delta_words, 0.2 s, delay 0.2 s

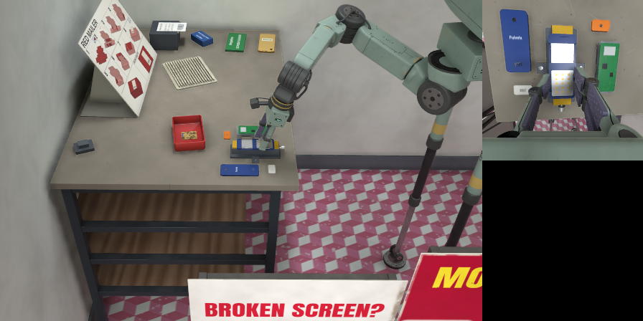R 82 982 1267, -29 95 9, 0 -9 100, 40. Base. Camera 1034, 1 64 76, 100 -1 0

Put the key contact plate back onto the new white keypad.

R right 0 open 3 B500500500
